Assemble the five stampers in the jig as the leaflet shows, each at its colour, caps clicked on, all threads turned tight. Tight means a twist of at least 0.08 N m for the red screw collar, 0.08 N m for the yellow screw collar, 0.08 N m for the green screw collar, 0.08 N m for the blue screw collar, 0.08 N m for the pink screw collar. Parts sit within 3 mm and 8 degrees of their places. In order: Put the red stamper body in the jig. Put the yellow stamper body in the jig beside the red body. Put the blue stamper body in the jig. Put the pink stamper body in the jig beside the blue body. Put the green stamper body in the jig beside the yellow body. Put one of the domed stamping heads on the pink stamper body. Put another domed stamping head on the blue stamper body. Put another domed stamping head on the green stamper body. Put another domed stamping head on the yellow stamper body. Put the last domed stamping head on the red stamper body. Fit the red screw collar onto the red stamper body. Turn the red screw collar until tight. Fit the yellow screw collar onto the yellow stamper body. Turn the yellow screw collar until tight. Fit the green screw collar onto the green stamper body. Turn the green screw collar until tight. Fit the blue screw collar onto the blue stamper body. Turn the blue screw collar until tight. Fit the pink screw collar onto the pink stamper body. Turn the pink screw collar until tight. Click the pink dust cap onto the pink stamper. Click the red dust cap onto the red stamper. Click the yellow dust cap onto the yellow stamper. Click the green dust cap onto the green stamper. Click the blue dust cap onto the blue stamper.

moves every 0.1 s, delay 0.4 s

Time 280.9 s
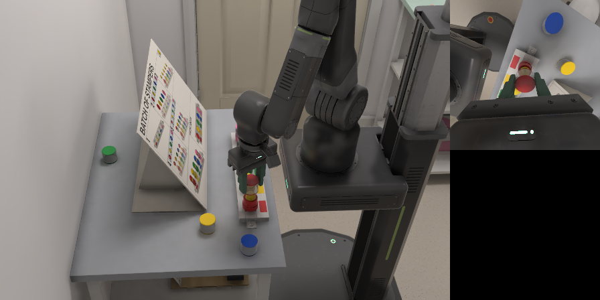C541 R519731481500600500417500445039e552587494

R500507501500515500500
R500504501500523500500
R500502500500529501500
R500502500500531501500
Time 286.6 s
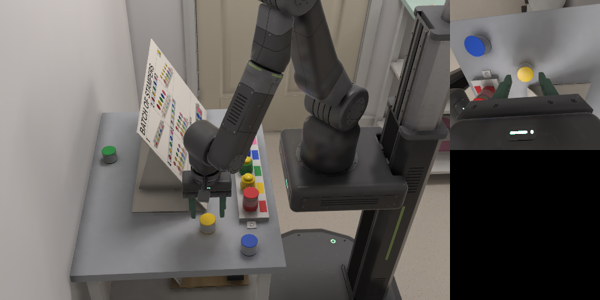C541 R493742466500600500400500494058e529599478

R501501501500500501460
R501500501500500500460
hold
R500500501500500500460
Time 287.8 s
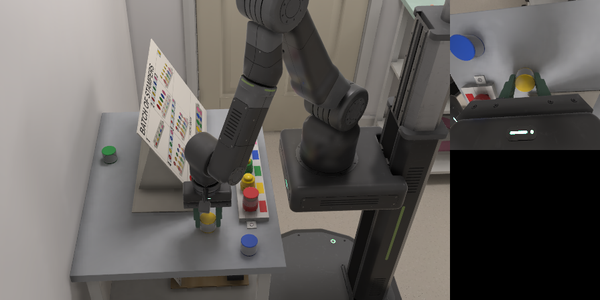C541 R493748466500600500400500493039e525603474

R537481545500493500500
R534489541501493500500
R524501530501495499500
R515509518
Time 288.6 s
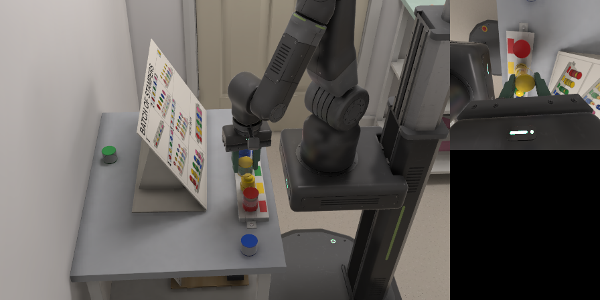C541 R516729495499600500402499478039e552586502

hold
hold
R500500500
R499501500
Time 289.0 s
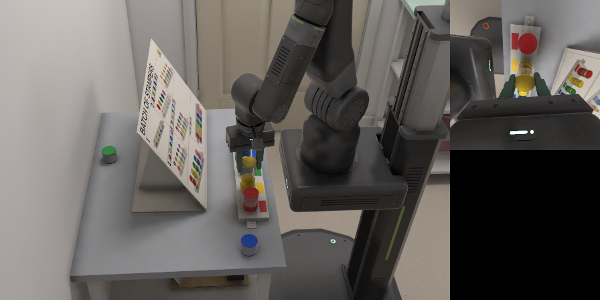C541 R518731498500600500403500476039e550586501

hold
R500500500
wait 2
R501506500
R501511500
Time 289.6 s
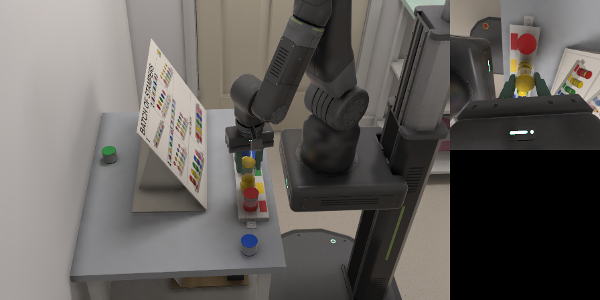C541 R518732498500600500403501476039e550586501

R500512500500503500500
R500510500499507501500
R501507500499515501500
R500504500500523500500
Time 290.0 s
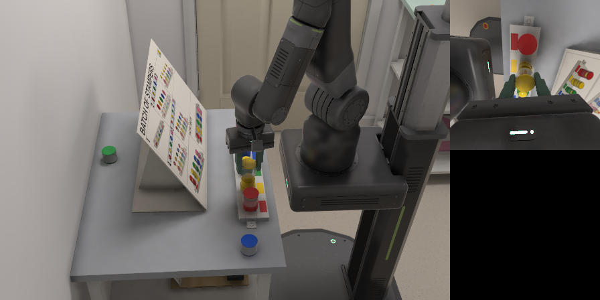C541 R518732498500600500403500477039e549587500

R500503500500529500500
R500502500500531500500
R500501500500531500500
R500501501500530500500
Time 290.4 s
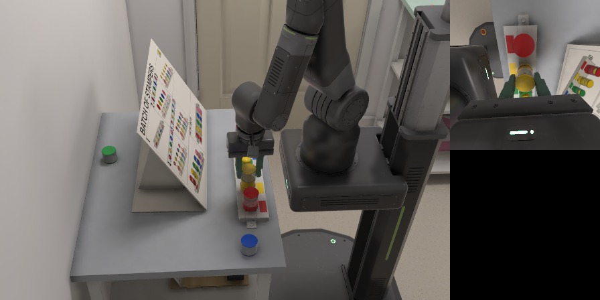C541 R518737497500600500400500492039e543589495

R500502501500525500500
R501503500500520500500
R501505500500514500500
R501507501500508500500
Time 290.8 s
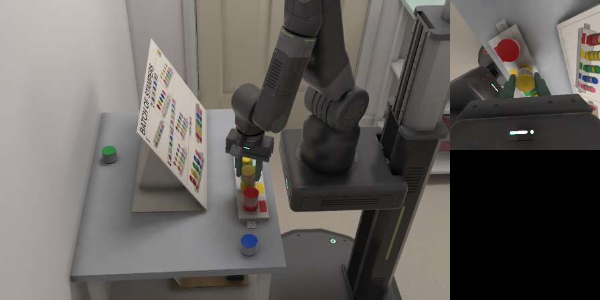C541 R518738497500600500407500537039e541590494

R500509501
R500510500500501500500
R500511500
R501509500
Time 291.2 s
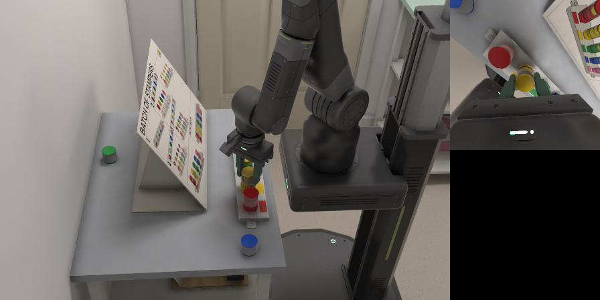C541 R518740497500600500420500560039e539591493

R501509500
hold
R501504500
R501500500
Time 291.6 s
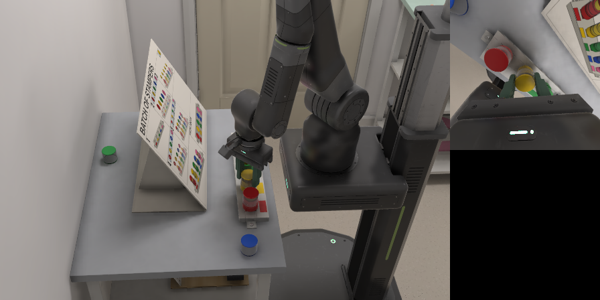C541 R518742497500600500421500562039e535593490

R501497500
R501494500
hold
hold
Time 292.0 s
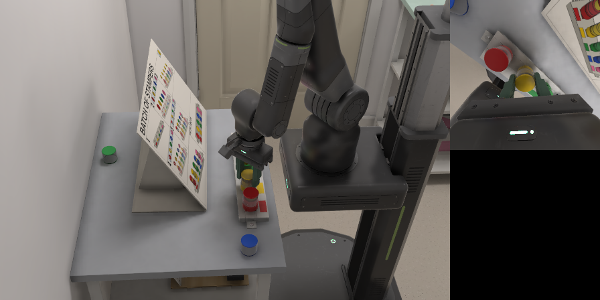C541 R518742497500600500421500562039e535593490

hold
R501503500
R501506500500500500512
hold
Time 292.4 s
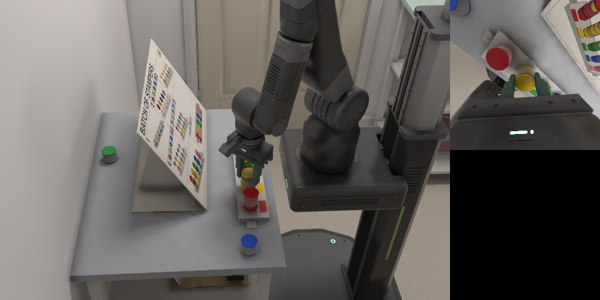C541 R518740497500600500421499562039e538592491

hold
hold
hold
hold
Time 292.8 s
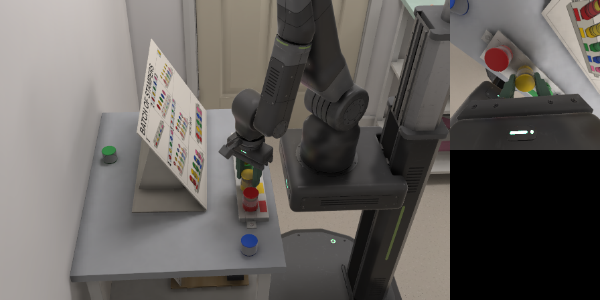C541 R518742497499600501421499561039e536593490

R500498500
R499489500
R497479497500498500507
R489477488500493500500
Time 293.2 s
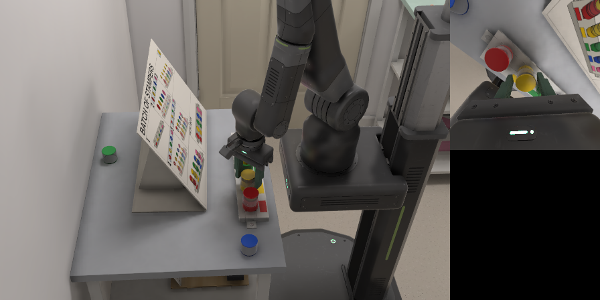C541 R518742497500600500421499561051e535593489

R480482478500488499500
R470489467501483499500
R462493460501480499500
R458497457501478499500
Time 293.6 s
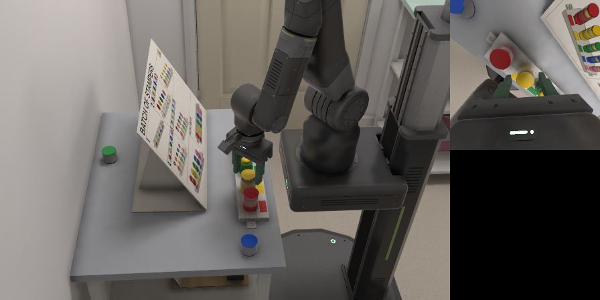C541 R517736496500600500420499560058e542590494

R456500459501478500500
R453504463501478500500
R450506468501480500500
R447508475501481500500
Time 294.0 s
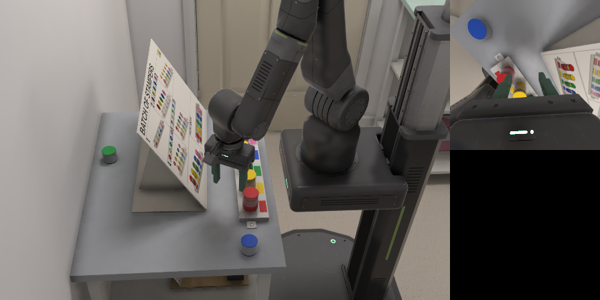C541 R504732481501600502407500537058e543589493

R445510481500481500500
R442511489499482500500
R441511495499482501500
R442511504498481501500
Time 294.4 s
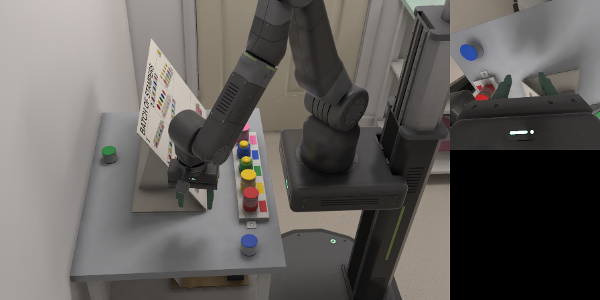C541 R483734466501600504400500507058e532596483

R445510512497480500500
R452505524497479500500
R462500535497477499500
R473496546497475499500
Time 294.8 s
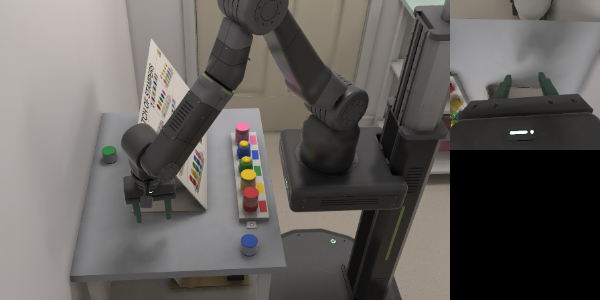C541 R458738461500600503402500479058e516607478

R481496554497475499500
R487498558498477499500
R490502558499479500500
R489503557501479502500
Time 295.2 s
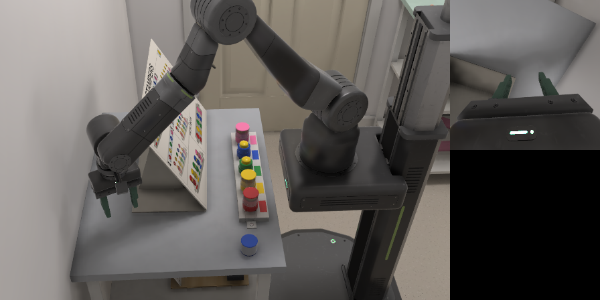C541 R439741472501600499414501449058e503615483

R486502557503478503500
R483499554503475505500
R482496550503473506500
R485495544503470505500
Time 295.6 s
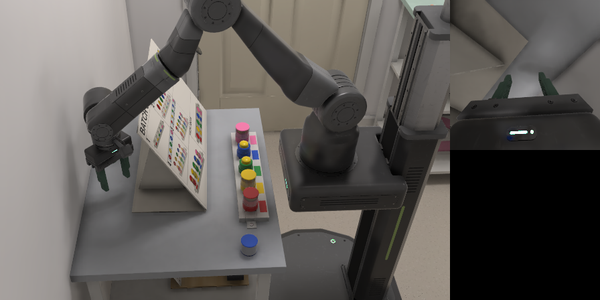C541 R432741497503600497436499423058e497616496

R487497538502469505500
R490500528501472504500
R494501518501478503500
R498501508501488501500
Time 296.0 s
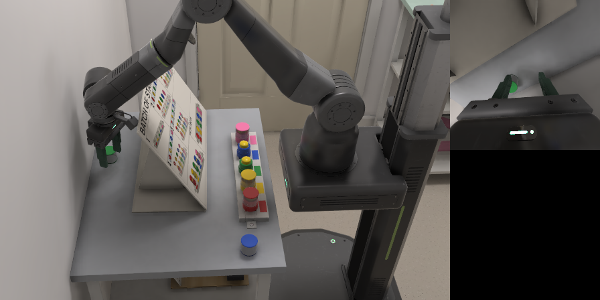C541 R425740519496600501468499405058e493617508

R500500502500496500500
hold
hold
hold
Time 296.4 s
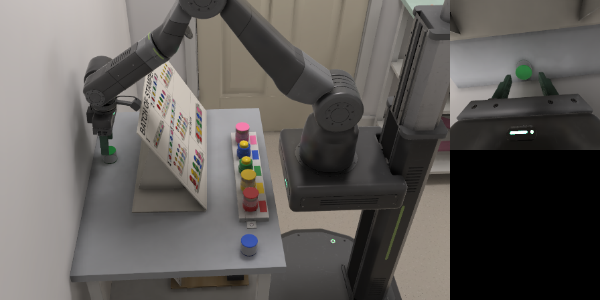C541 R421740530491600500505500400058e492618515

hold
R502499500
R502498499
hold
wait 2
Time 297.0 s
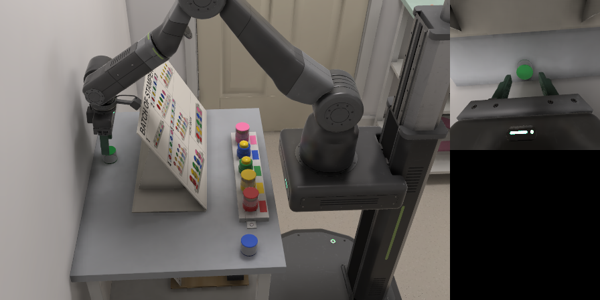C541 R421740530492600499506500400058e491618515

R502511500
R502521499
R501522499
R501516499
R501510500
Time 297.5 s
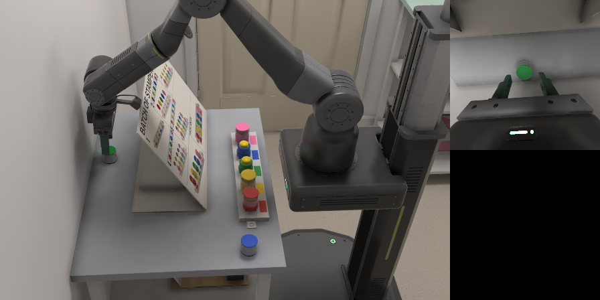C541 R421740529492600499506500400058e492618515

R501505500500500500460
R501501500500500500460
R501500500500500501460
hold
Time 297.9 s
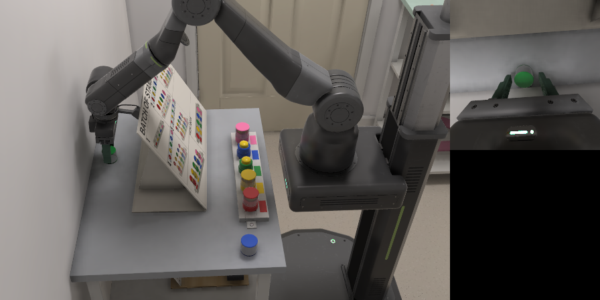C541 R421748529492600499506500400058e488622515

R501499500500500500461
hold
R501497499500499500500
R502489496500496500500
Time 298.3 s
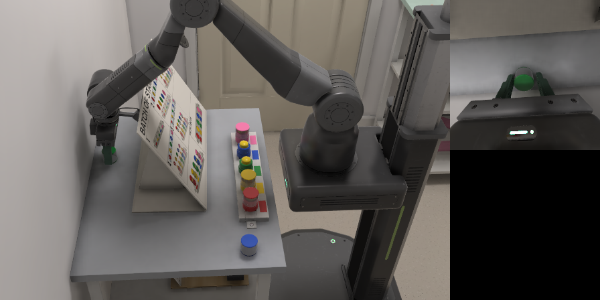C541 R421750529491600499506500400040e487623515

R504482492500491500500
R507482483500480500500
R510487473500470500500
R513491465500462500500
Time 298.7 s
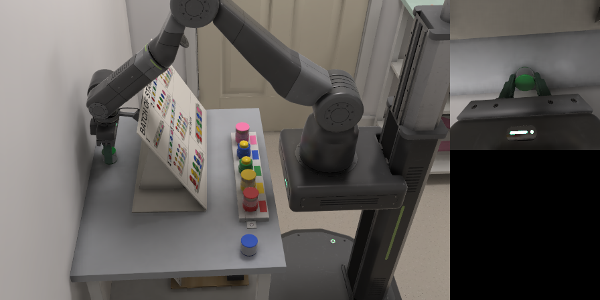C541 R421750529491600499507500400039e487623515

R516492460500458500500
R519490456500457499500
R521488452501459499500
R518488449503465498500
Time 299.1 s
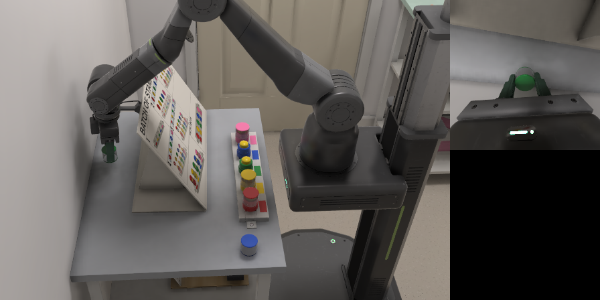C541 R424743522492600497534500406039e492618512

R515489447505472497500
R512491447507478497500
R511491448508481497500
R510481455508478498500
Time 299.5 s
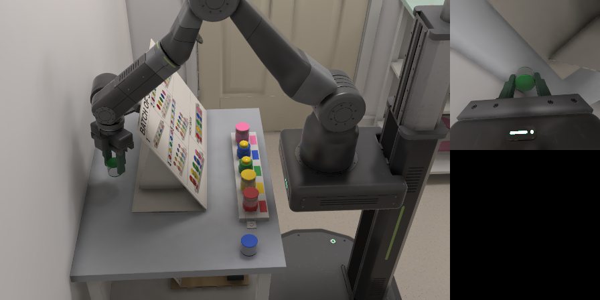C541 R431739504496600494582500443039e497613503

R512469463507474499500
R520461474505476500500
R531462483503479500500
R543470490500481500500
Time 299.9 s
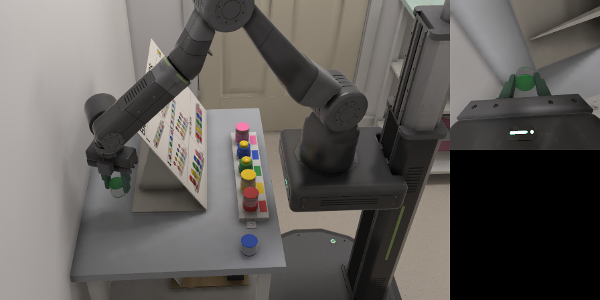C541 R437735481501600503597500476039e502613489

R553480494498483499500
R559488498497483499500
R560494502496481498500
R558499512496479498500
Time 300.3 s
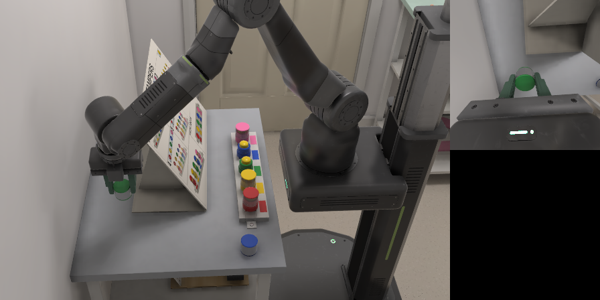C541 R445721469498599512599500511039e515605484

R554504523496478497500
R548507534496476497500
R543509542496474497500
R541510546497473497500
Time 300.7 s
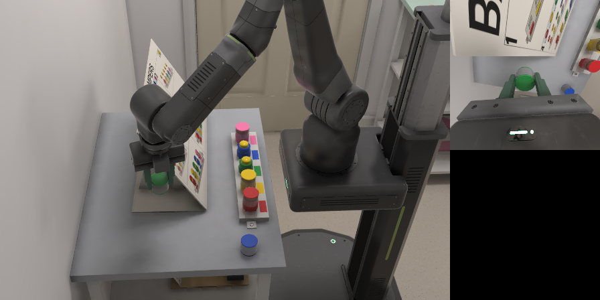C541 R469715467497600507593500537039e533594489

R540511547498472497500
R540512546498471496500
R539513546498471496500
R536515543499472497500
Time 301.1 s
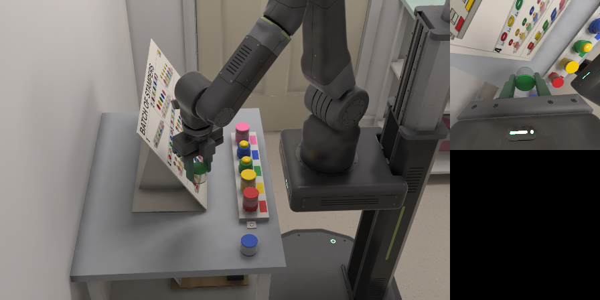C541 R488718478498600501577500564039e546588499

R532516538500475497500
R524516528500481498500
R515515519500488498500
R507509510501494499500
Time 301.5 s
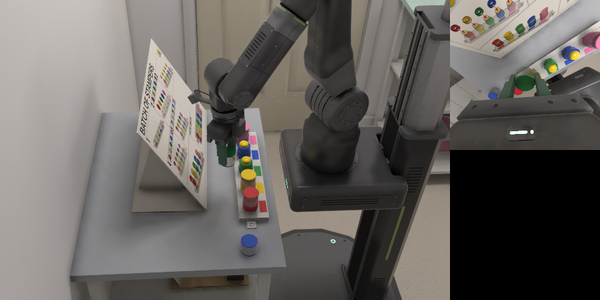C541 R507723500505600497540501592039e551585507

R502503503
hold
hold
hold
